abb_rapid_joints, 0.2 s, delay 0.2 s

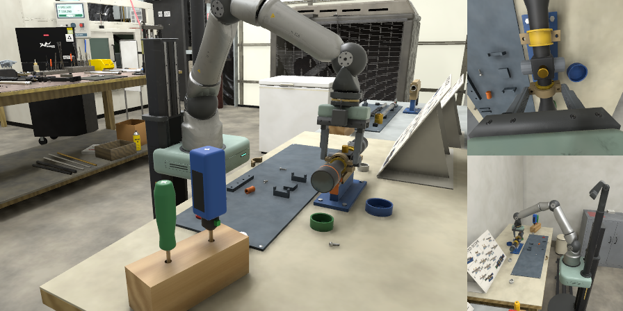R joints 38 34 30 89 -27 61 -89, 574 -190 109, 0 -12 -99, 100 0 0, 65. Torso joints 469. Base. Camera 791 -1048 378, -49 82 -30, 86 51 -2
MoveAbsJ [38.0,34.0,30.3,89.4,-26.5,61.3,-89.4], vmax, fine, tool0;
g_MoveTo 65.4;
Set_torso [469.3];
Set_base [0.0,0.0,0.0];

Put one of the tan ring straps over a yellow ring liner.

MoveAbsJ [39.1,34.8,30.8,89.1,-25.1,61.0,-90.7], vmax, fine, tool0;
g_MoveTo 55.3;
